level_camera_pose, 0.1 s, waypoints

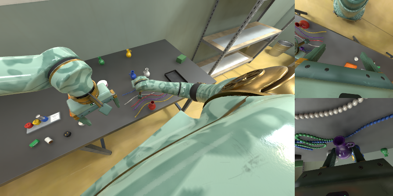R -57 544 501, -13 69 71, -98 2 -19, 47. L -170 350 162, 0 100 0, -78 0 -63, 110. Camera 577, 0 83 55, 100 0 0
R486636375487569571402502481047 L458588290500600500422500437110

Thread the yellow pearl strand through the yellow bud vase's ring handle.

R487633375491570571404514474037 L458588291
